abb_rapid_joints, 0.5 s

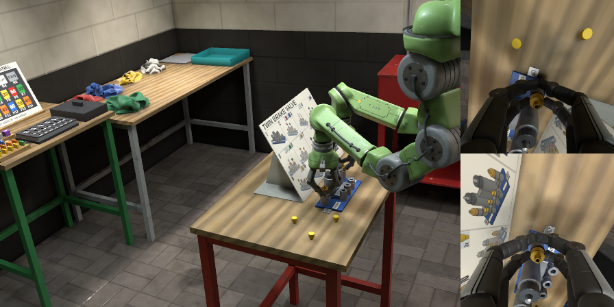R joints -2 -28 59 77 127 139 -68, 422 -187 67, 0 -1 -100, -96 -29 0, 0, tips 18 -7 142, 18 4 141, -18 18 147, -18 -17 146. L joints -28 -18 53 75 126 140 -9, 411 24 66, 0 0 -100, 96 30 0, 0, tips 19 7 142, 18 -4 141, -18 -18 146, -18 17 146. Torso joints 805. Base. Camera -116 1402 882, 49 -77 -41, -86 -50 -9
T_ROB_R: MoveAbsJ [-2.1,-27.8,59.4,76.7,126.6,138.8,-67.9], vmax, fine, tool0;
T_ROB_R: g_MoveTo 0.0;
T_ROB_R: Set_thumb [18.3,-6.8,142.2];
T_ROB_R: Set_index [18.4,3.6,140.7];
T_ROB_R: Set_middle [-18.4,17.5,146.5];
T_ROB_R: Set_ring [-18.4,-17.1,146.5];
T_ROB_L: MoveAbsJ [-27.6,-18.5,53.0,74.6,126.2,140.1,-9.2], vmax, fine, tool0;
T_ROB_L: g_MoveTo 0.0;
T_ROB_L: Set_thumb [18.6,6.7,142.4];
T_ROB_L: Set_index [18.4,-3.7,140.8];
T_ROB_L: Set_middle [-18.4,-17.9,146.5];
T_ROB_L: Set_ring [-18.4,17.0,146.0];
Set_torso [804.5];
Set_base [0.0,0.0,0.0];

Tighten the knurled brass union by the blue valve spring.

T_ROB_R: MoveAbsJ [-3.0,-25.0,47.7,89.4,120.7,146.9,-6.7], vmax, fine, tool0;
T_ROB_R: g_MoveTo 19.3;
T_ROB_R: Set_thumb [18.3,-19.6,146.4];
T_ROB_R: Set_index [18.4,18.8,146.1];
T_ROB_R: Set_middle [-18.4,16.3,146.0];
T_ROB_R: Set_ring [-18.4,-16.7,145.8];
T_ROB_L: MoveAbsJ [-27.0,-18.8,61.6,62.6,131.1,133.0,-71.1], vmax, fine, tool0;
T_ROB_L: g_MoveTo 19.7;
T_ROB_L: Set_thumb [18.6,19.2,145.4];
T_ROB_L: Set_index [18.4,-18.7,145.5];
T_ROB_L: Set_middle [-18.4,-17.6,145.7];
T_ROB_L: Set_ring [-18.4,17.8,145.5];
Set_base [-0.1,-0.1,0.0];
